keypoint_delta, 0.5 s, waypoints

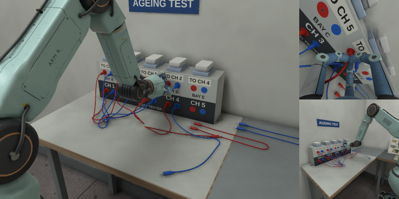R 54 396 962, 48 30 82, 83 -47 -32, 0, tips 0 -8 133, 5 3 131, -8 7 134. Base. Camera 546, -1 43 90, 100 3 0

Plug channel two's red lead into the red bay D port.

R493493487483511508519490494t500486501i514507502m488505498
